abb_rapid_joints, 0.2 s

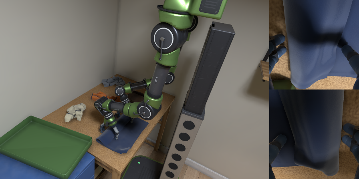R joints -30 0 73 24 -105 38, 315 -33 22, 0 0 -100, 99 -13 0, 99, tips 0 -59 145, 12 58 146, -12 58 146. L joints -11 -3 76 2 -113 3, 342 165 23, 0 0 -100, -99 14 0, 99, tips 0 59 145, 12 -57 146, -12 -57 146. Torso joints 816. Base. Camera -36 956 939, 25 -81 -52, -92 -37 13
T_ROB_R: MoveAbsJ [-30.4,-0.3,73.2,24.0,-104.7,37.5], vmax, fine, tool0;
T_ROB_R: g_MoveTo 99.4;
T_ROB_R: Set_thumb [0.0,-58.9,145.2];
T_ROB_R: Set_index [11.5,57.5,146.3];
T_ROB_R: Set_middle [-11.5,57.6,146.4];
T_ROB_L: MoveAbsJ [-11.2,-2.6,75.8,2.4,-113.1,3.2], vmax, fine, tool0;
T_ROB_L: g_MoveTo 99.0;
T_ROB_L: Set_thumb [0.0,58.7,145.3];
T_ROB_L: Set_index [11.5,-57.4,146.4];
T_ROB_L: Set_middle [-11.5,-57.4,146.5];
Set_torso [815.9];
Set_base [0.0,0.0,0.0];

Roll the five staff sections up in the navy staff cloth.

T_ROB_R: MoveAbsJ [-30.9,-0.9,74.3,24.0,-104.7,38.2], vmax, fine, tool0;
T_ROB_R: g_MoveTo 97.8;
T_ROB_R: Set_thumb [0.0,-58.0,145.8];
T_ROB_R: Set_index [11.5,56.5,146.3];
T_ROB_R: Set_middle [-11.5,56.8,146.9];
T_ROB_L: MoveAbsJ [-11.4,-3.3,76.9,2.2,-112.9,3.6], vmax, fine, tool0;
T_ROB_L: g_MoveTo 99.2;
T_ROB_L: Set_thumb [0.0,58.6,145.2];
T_ROB_L: Set_index [11.5,-57.7,146.2];
T_ROB_L: Set_middle [-11.5,-57.5,146.2];
Set_base [-0.1,0.0,0.0];
